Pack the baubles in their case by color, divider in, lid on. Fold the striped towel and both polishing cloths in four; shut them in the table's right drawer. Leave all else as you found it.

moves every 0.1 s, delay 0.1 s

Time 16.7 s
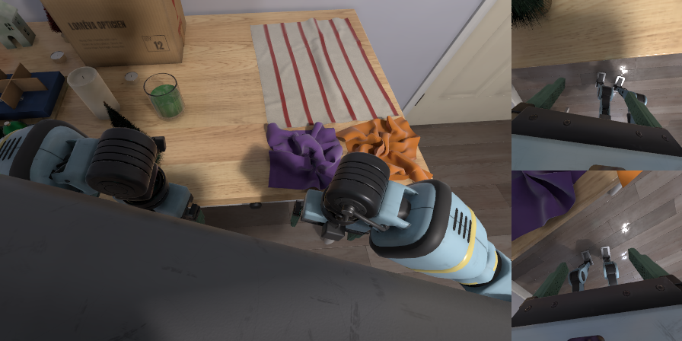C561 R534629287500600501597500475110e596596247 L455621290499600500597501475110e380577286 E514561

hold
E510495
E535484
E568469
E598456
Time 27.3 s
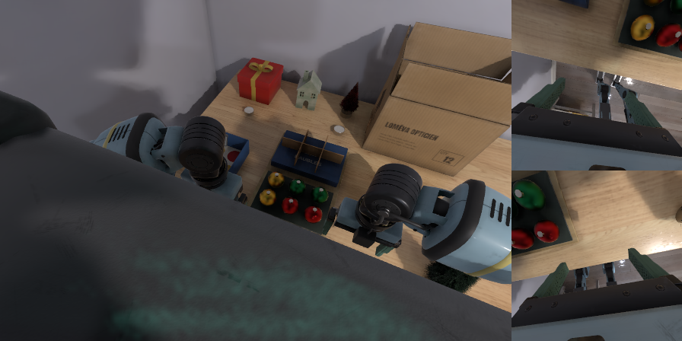C554 R553637300500600501591500459110e612577251 L476628317499600500591501458110e401587313 E524554

L519493530500505500470e518489520
L523492535500506500500e523489521
L522492535500505500473
L521491535500505499500
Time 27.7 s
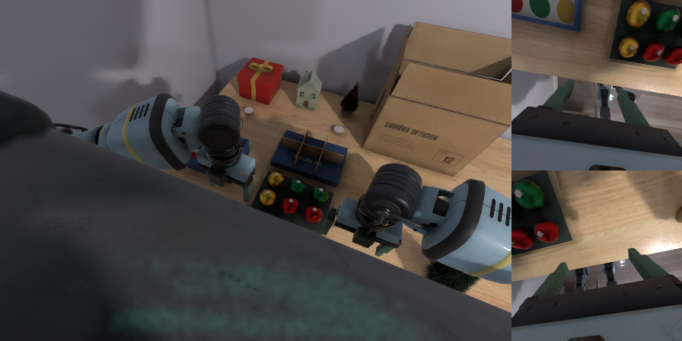C554 R553637300500600501591500459110e612577251 L485625331499600500587501452066e411584321 E524554

L521491535500506499484
L522492534500506500500
L522492534501505500485
L522492535501505500500
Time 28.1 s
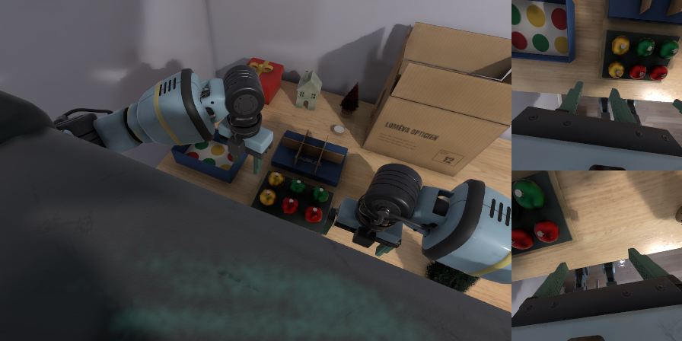C554 R553637300500600501591500459110e612577251 L494621346499600499583500444036e422581326 E524554

L520492533501505499500
L512495519
L504498507500501500500
hold
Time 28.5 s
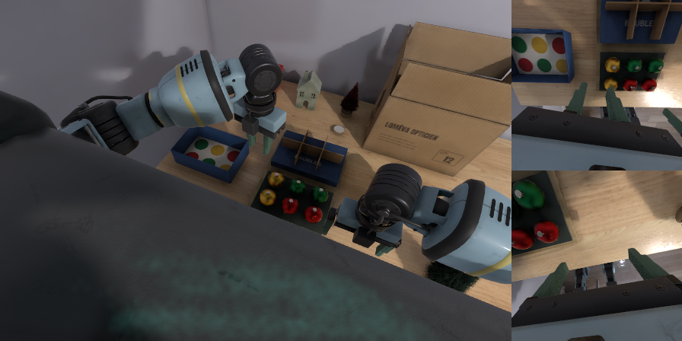C554 R553637300500600501591500459110e612577251 L500619356500600499580500441035e430578329 E524554

hold
hold
hold
E497508
E493528
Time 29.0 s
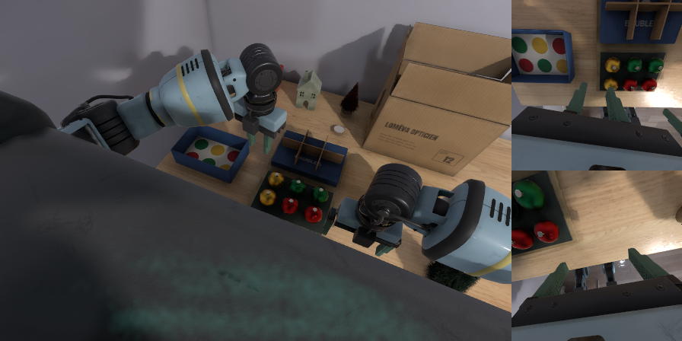C554 R553636301500600501591500459110e612577251 L500619356500600500580500441035e429578329 E524555

E488550
E486558
E489545
hold
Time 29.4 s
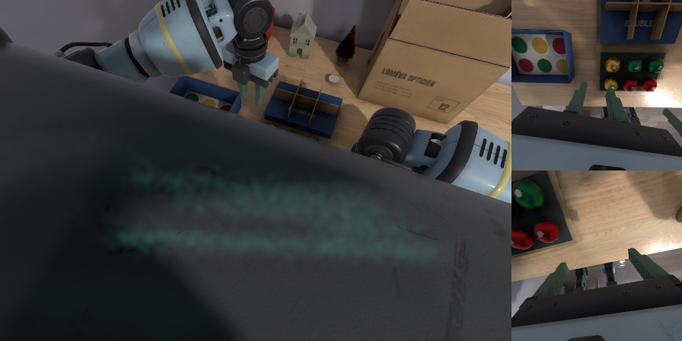C566 R549633308500600501593500464110e611574261 L493616360500600500584500445035e424575330 E521567

hold
hold
hold
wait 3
E500488
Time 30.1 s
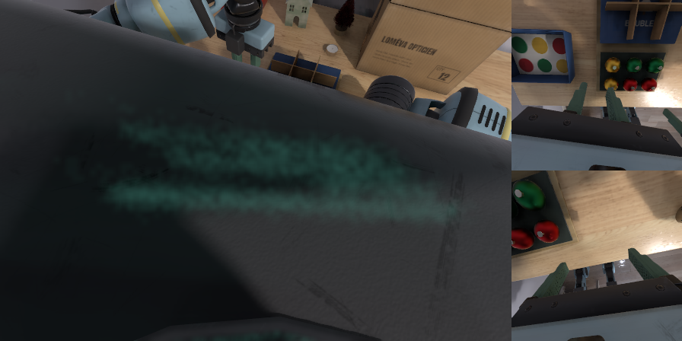C568 R549632309500600501594500465110e610573263 L492615361500600500584500446035e424574330 E521569

E500466
E500446
E500443
E500461
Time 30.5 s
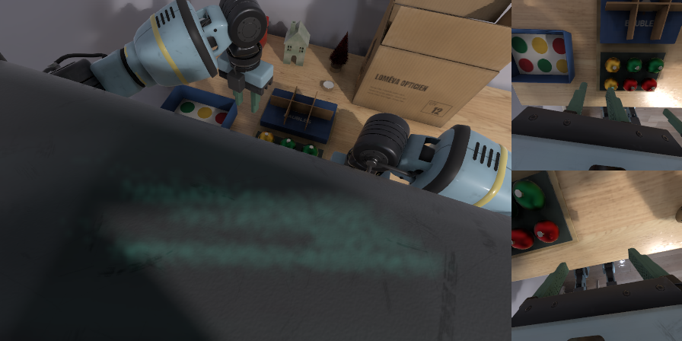C558 R549635305500600501593500464110e610576259 L492618357500600500584500446035e424577326 E521558

hold
hold
hold
hold
hold
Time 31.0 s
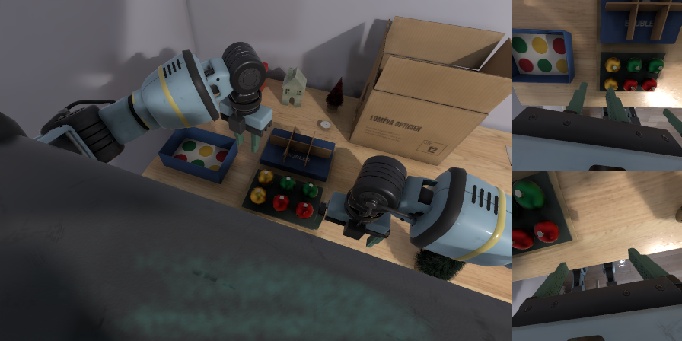C554 R549636304500600501593500464110e610577258 L492619356500600500584500446035e424578325 E521554

hold
B501501500
B506506500
B515514500
B524521500
B530526500
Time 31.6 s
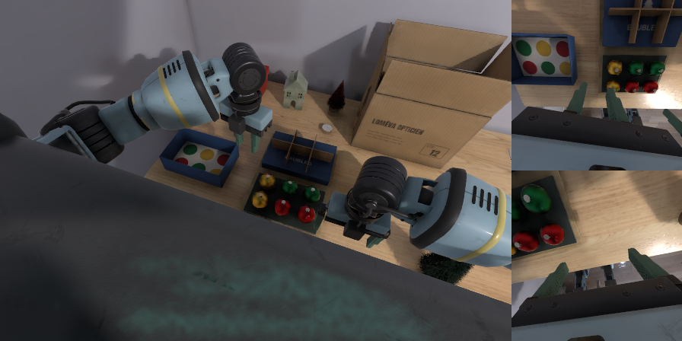C554 R549636304500600501593500464110e610577259 L492619356500600500584500446035e423578326 E521554

B530526500
B524521500
B515513500
L501498496501500500500
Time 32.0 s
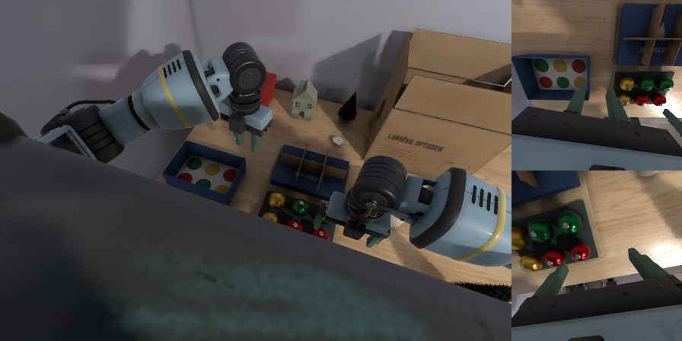C554 R549637303500600500593500464110e611577257 L492619355500600499584500446035e424578324 E521555

hold
hold
hold
hold
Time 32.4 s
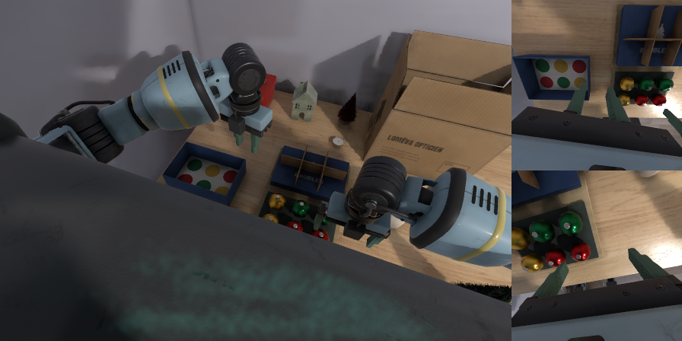C554 R549636304500600501593500464110e610577258 L492619356500600500584500446035e423578325 E521554

hold
hold
hold
hold
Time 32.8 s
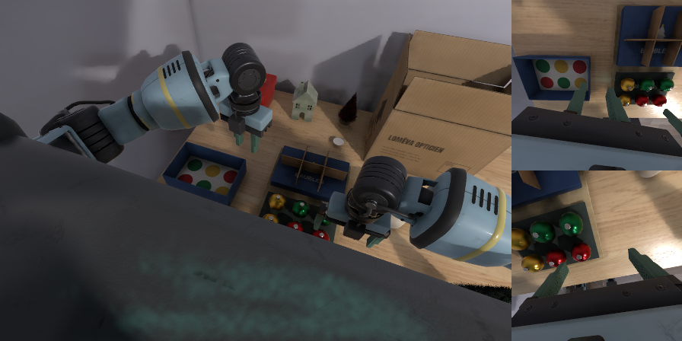C554 R549636304500600501593500464110e610577258 L492619355500600500584500446035e423578325 E521554

R503497495500500500493 L508503501500507500500
R506494490500500500485 L516505502500514500500
R507493488 L521505502500516500500
R507493488500500500493 L520505502500516500500
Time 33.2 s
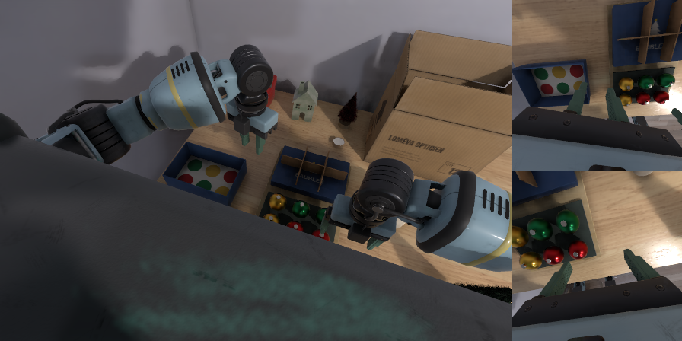C554 R551634300500600501593500464095e613576255 L498621356500600500574500433035e429578326 E521554

R507493489 L519505502500516500500
R507492489499500500493 L519506502501516500497
R506493488 L519505502501516500500
R507493488500500500493 L519506502500516500500
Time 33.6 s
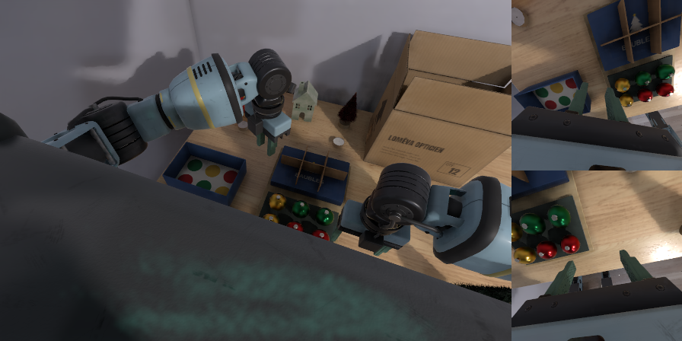C554 R554631295500600500593500464081e617575252 L506623357500600500555500417032e437577327 E521554

R507493488 L520506502500516500500
R507493489500500500492 L520505502500517500500
R507493489 L519505502501516500500
R507493488499500500493 L519506502501516500500
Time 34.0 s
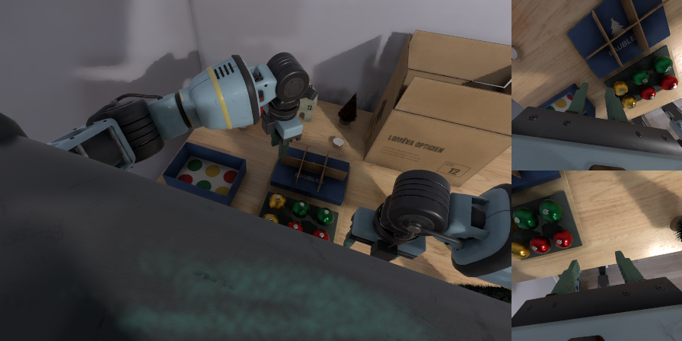C554 R557628290500600501594500465066e621573248 L515626358500600500533500406032e445576327 E521554

R506492488 L519506502500516500500
R506492489500500500493 L519505502500516500500
R507493489 L519505502500516500500
R507493488500500500493 L519505502500516500500
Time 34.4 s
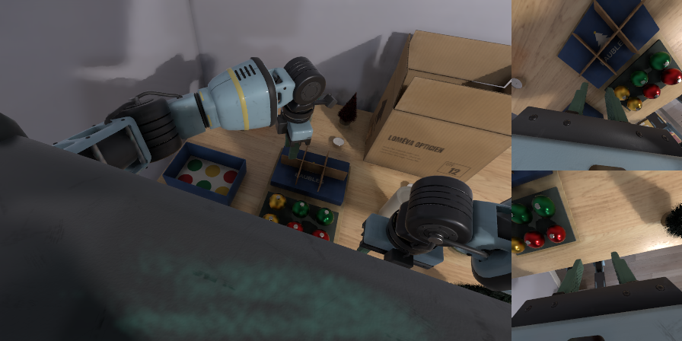C554 R560625285500600501594500465052e624571244 L523628359499600500509500400032e454574327 E521554

R507493488 L520505502501516499500
R507493489499500500492 L520506502501516499497
R507493489 L519506502500516500497
R507493488500500500493 L519505502500516500500
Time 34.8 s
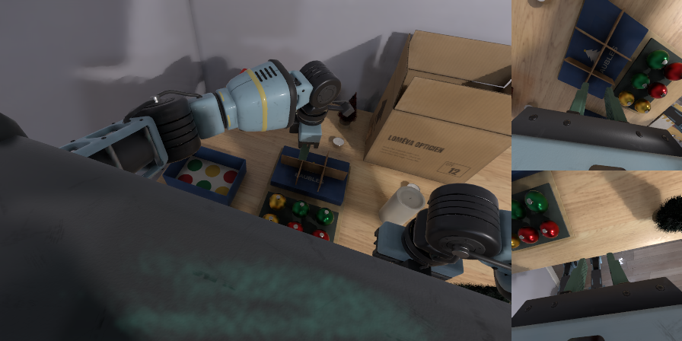C554 R563622280500600500594500465037e627569239 L532631360500600500484500401029e464572325 E521554

R507493488 L520505502501516500500
R506493489 L518505502501515500500
R504496494 L511503501500509500500
R501499498 L503501500500503500500
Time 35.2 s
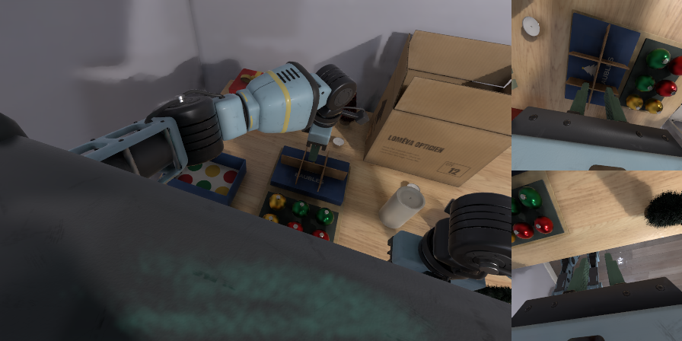C554 R565619276500600501594500465030e630566235 L538633361500600500465500406029e473570322 E521554

L500500500
hold
L501501500500500500497
L503510500
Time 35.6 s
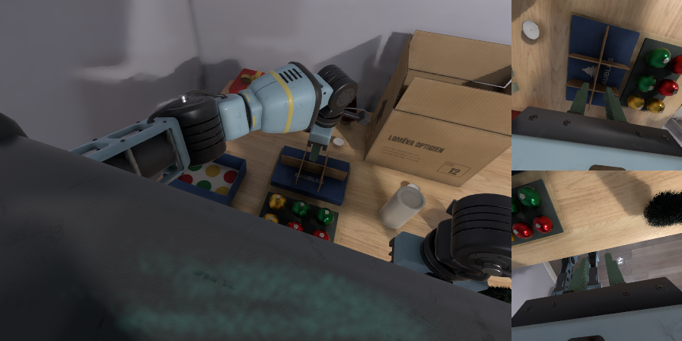C554 R565619275500600500594500465030e630566235 L539633360500600500464500407026e473570322 E521554

L504520499
R500500500 L503524499
L503522500
L501520500
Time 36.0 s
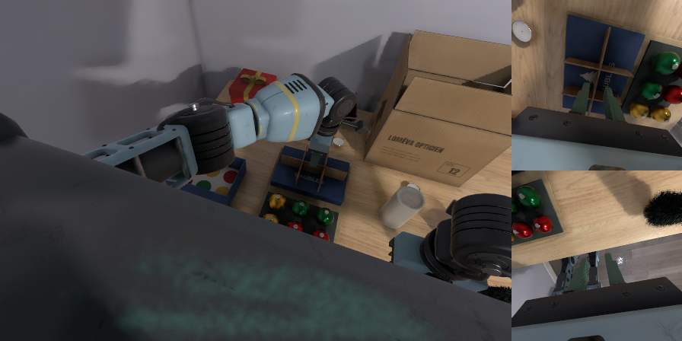C554 R565619275500600500594500465030e630566235 L540642360500600500464500407026e478572318 E521554

L501518500500499500497
L500517500
L500515500
L500509500
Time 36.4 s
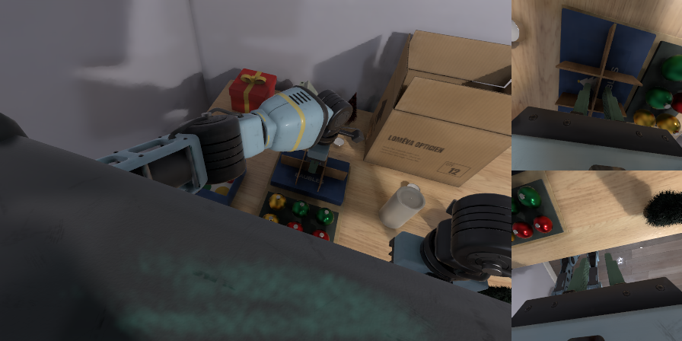C554 R565619275500600500594500465030e630566235 L540650360500600500465499406023e482574315 E521554

hold
L500500500
hold
hold
hold
L500500500500500500494
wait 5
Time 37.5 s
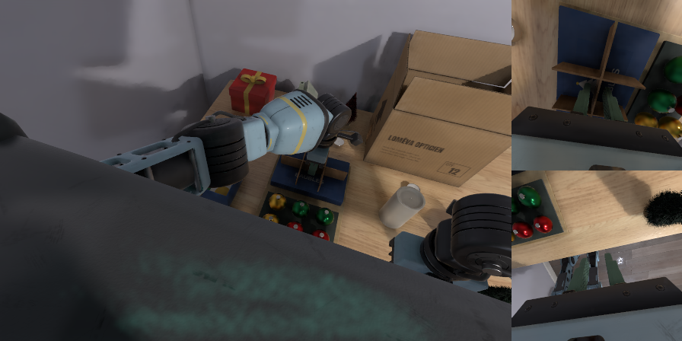C554 R565619275500600500594500465030e630566235 L540650360500600500465500406023e483574314 E521554

L500500500500500500494
hold
L500500500500500500495
hold
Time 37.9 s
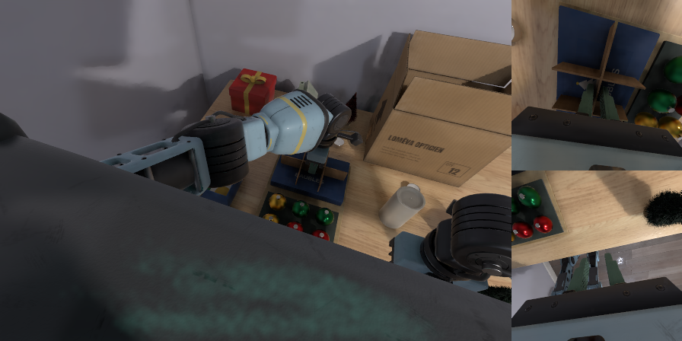C554 R565619275500600500594500465030e630566235 L540650360500600500465500406007e483574314 E521554

L500500500500500500497
hold
hold
hold
L500500500500500500497
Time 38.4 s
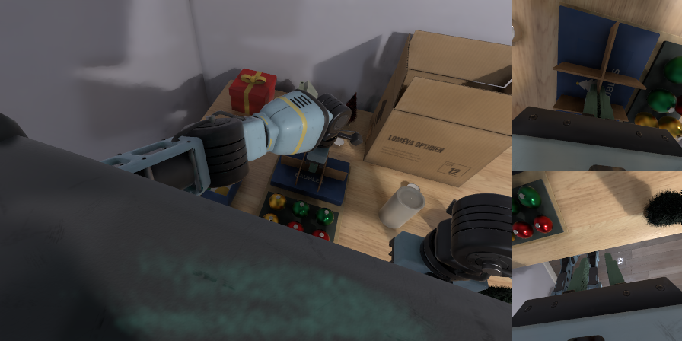C554 R565619275500600500594500465030e630566235 L540650360500600500465500406002e483574314 E521554

hold
hold
L500490501500500500504
L499480501
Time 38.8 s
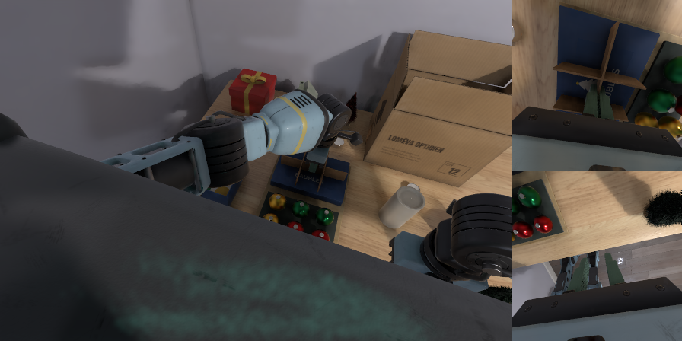C554 R565619275500600500594500465030e630567235 L540649360500600500465500406002e482574315 E521554

L499476501
L499480500
L499483500e491493509
L497486500500500500500e490494508
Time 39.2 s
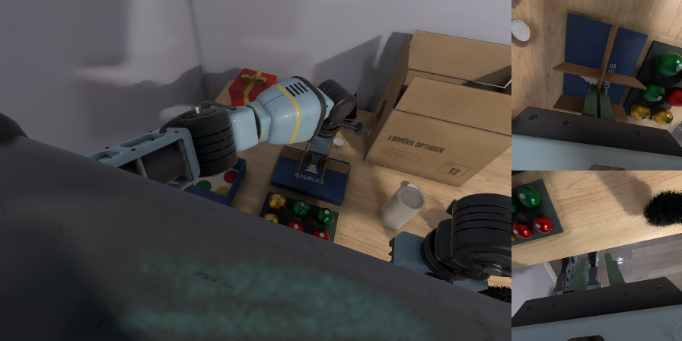C554 R565619275500600500594500465030e630567235 L540640360500600500465500406002e476571319 E521554

L493490500
L486493500
L476495500
L467495500
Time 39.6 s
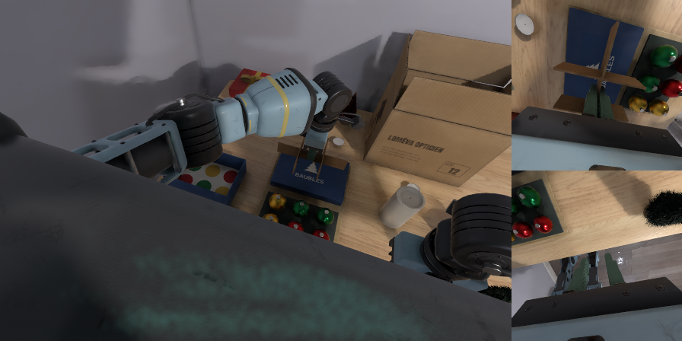C554 R565619276500600500594500465030e630567235 L534636361500600500465500406002e467572323 E521554

L458495500
L452495500
L448496499
L445497499e444501504
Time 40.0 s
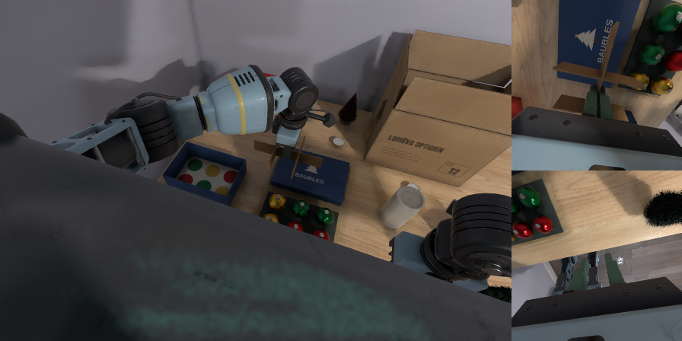C554 R565619276500600500594500465030e630566235 L514634360500600500465500406002e445575327 E521554

L446498499e446498500
L448498499
L452498499
L457501499
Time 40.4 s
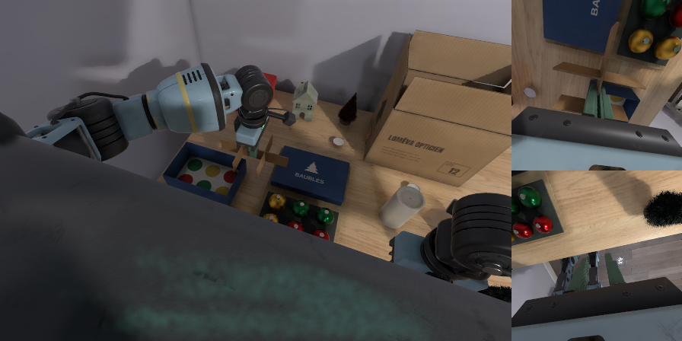C554 R565619276500600500594500465030e630566235 L491633360500600500465500406002e422575326 E521554

L463501499
L467502499
L469504500
L469507499
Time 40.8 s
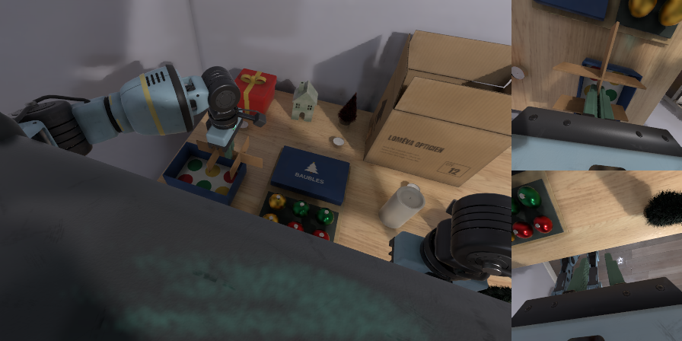C554 R565619276500600500594500465030e630566235 L476634359500600500465500406002e409574323 E521554

L471508499
L473510499500501500500
L474511500
L477511499
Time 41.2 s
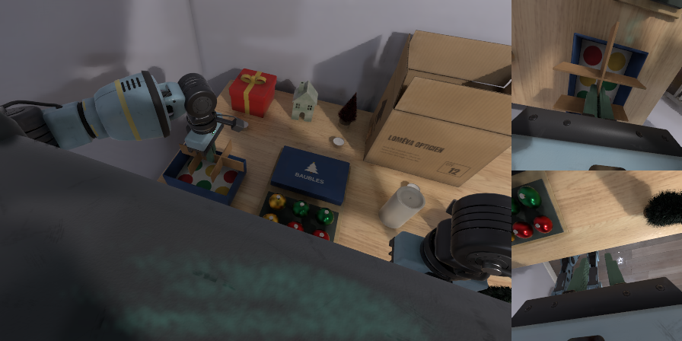C554 R565619276500600500594500465030e630566235 L463638359500600500464500407002e400573318 E521554

L486506499
hold
L500500500
hold
hold
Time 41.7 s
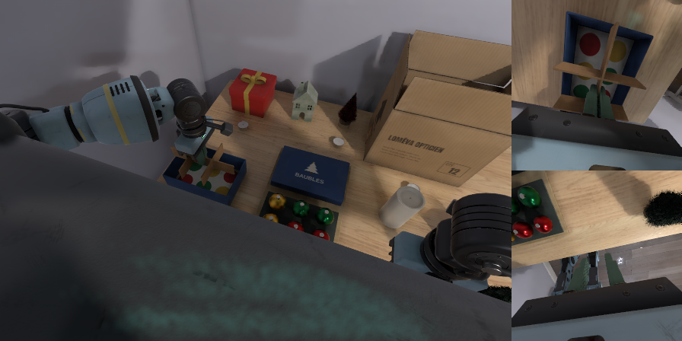C554 R565619276500600500594500465030e630566235 L460640359500600500464500407002e397573317 E521554

L500501500
L500503499
L500504499
L500505499
L500505500
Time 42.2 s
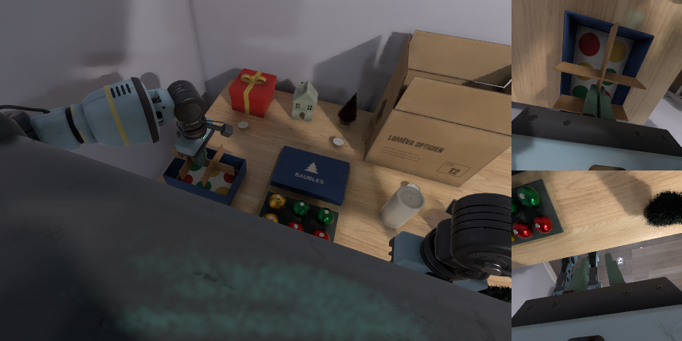C554 R565619276500600500594500465030e630566235 L460641359500600500464500407002e397573317 E521554

L500505500
L500505500
L500506499
L500508499
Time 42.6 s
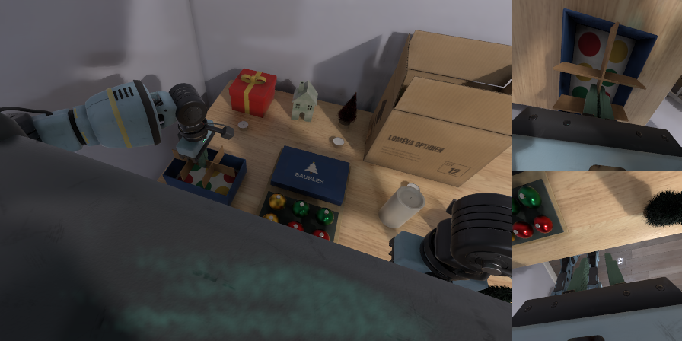C554 R565619276500600500594500465030e630566235 L460643359499600501464500407002e398574317 E521554

L500509500
hold
hold
hold
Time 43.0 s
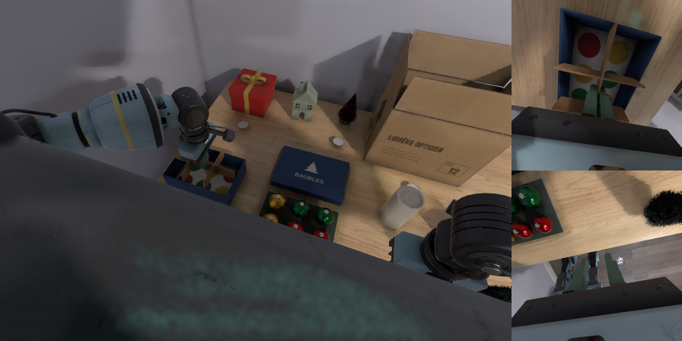C554 R565619276500600500594500465030e630567235 L460644359499600501464500407002e399575317 E521554

hold
L499502499
L500501499
L501501499
L502501499
hold
L502501499
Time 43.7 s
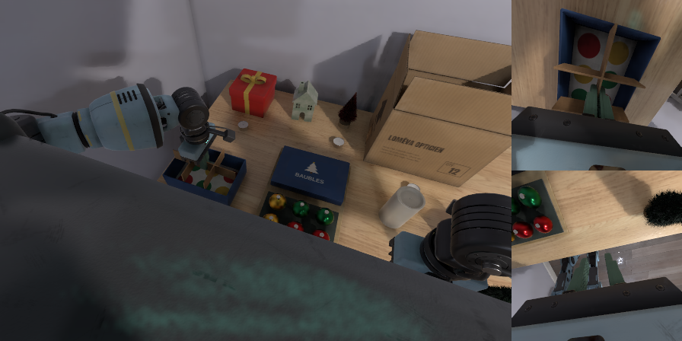C554 R565619276500600500594500465030e630566235 L461645358499600500464500407002e399575317 E521554

hold
L500501500500500499500
L500503500
L500505500499500499500
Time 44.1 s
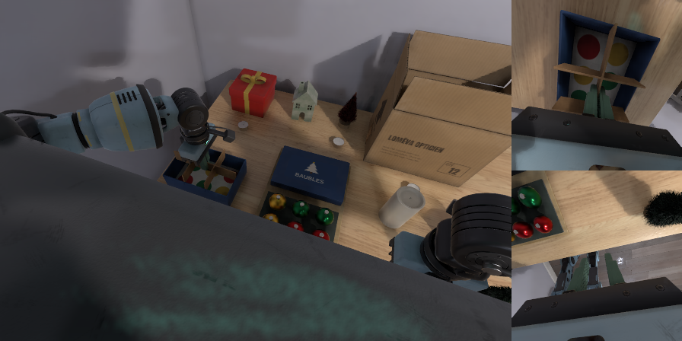C554 R565619276500600500594500465030e630566235 L461645358501600500464500407002e398575316 E521554

L500506500
L500506500500500499500
L500504500
hold
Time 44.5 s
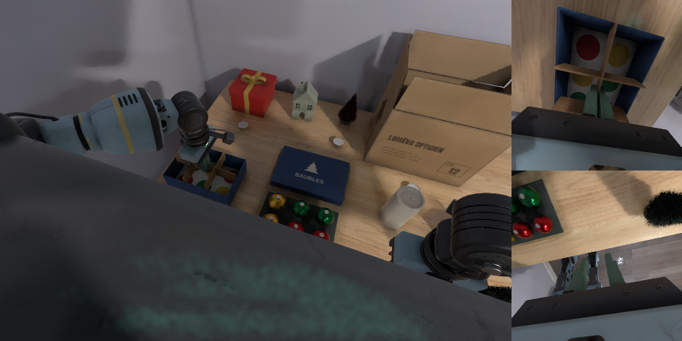C554 R565619276500600500594500465030e630566235 L461648358502600499464500407002e399576316 E521554

hold
L500504500
L499509500499500499500
L499510500499500498500
L500509500499500497500e499500500
